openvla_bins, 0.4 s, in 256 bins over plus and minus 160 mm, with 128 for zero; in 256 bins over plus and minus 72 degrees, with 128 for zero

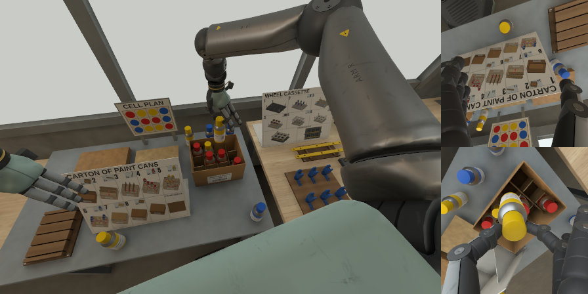R -4 -120 713, 6 62 78, 83 40 -39, 28, tips 0 -24 145, 23 88 140, 0 21 146, -23 78 145. L -450 124 443, 0 62 79, -98 -14 12, 126, tips 0 76 145, 23 -74 147, 0 -74 147, -23 -74 147. Base. Camera 803, 0 -61 -79

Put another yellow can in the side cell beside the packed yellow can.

128 132 136 128 128 128 27 128 128 128 128 128 128 128 128 128 128 128 128 128 128 128 128 128 128 255 128 128 128 128 128 128 128 128 128 128 128 128 128 128 128
